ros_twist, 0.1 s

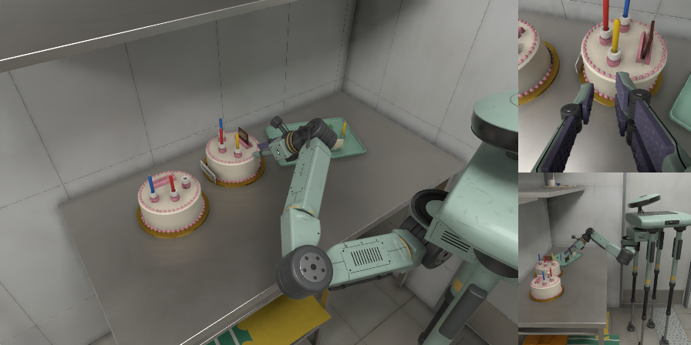R 746 13 176, 79 0 -62, 0 -100 0, 24. Base. Camera 174 712 897, 48 -57 -67, -77 -64 0

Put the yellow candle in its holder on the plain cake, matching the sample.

twist: {linear: {x: -0.057, y: -0.228, z: -0.033}, angular: {x: 0.02, y: -0.02, z: -0.28}}
gripper: {position: 0.024}
cmd_vel: {linear: {x: 0.000, y: 0.000}, angular: {z: 0.00}}
